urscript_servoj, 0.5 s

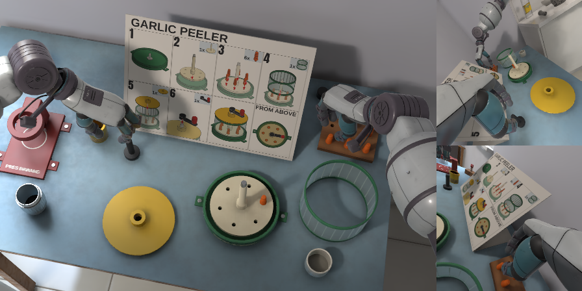R joints 63 62 -67 83 94 -42 -31, 713 -420 105, -1 2 -100, 77 64 0, 25, tips 21 36 154, 29 81 155, 6 81 154. L joints 60 43 -60 104 82 -64 -38, 593 66 154, 0 -1 -100, -7 100 -1, 32, tips 22 -32 153, 30 -84 154, 6 -85 154. Torso joints 543. Camera 33 -260 1387, 42 7 -91, 16 -99 0
servoj([1.1063, 1.0908, -1.1747, 1.4506, 1.6400, -0.7328, -0.5405]) # right
rq_move(202) # right
set_thumb([0.021, 0.036, 0.154]) # right
set_index([0.029, 0.081, 0.155]) # right
set_middle([0.006, 0.081, 0.154]) # right
servoj([1.0439, 0.7477, -1.0546, 1.8233, 1.4328, -1.1177, -0.6595]) # left
rq_move(186) # left
set_thumb([0.022, -0.032, 0.153]) # left
set_index([0.030, -0.084, 0.154]) # left
set_middle([0.006, -0.085, 0.154]) # left
set_torso([0.543])

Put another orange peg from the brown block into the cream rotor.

servoj([1.0819, 1.0665, -1.1826, 1.4197, 1.6009, -0.6934, -0.5170]) # right
rq_move(201) # right
set_index([0.029, 0.080, 0.155]) # right
servoj([1.0442, 0.7471, -1.0542, 1.8215, 1.4343, -1.1178, -0.6609]) # left
set_thumb([0.021, -0.031, 0.153]) # left
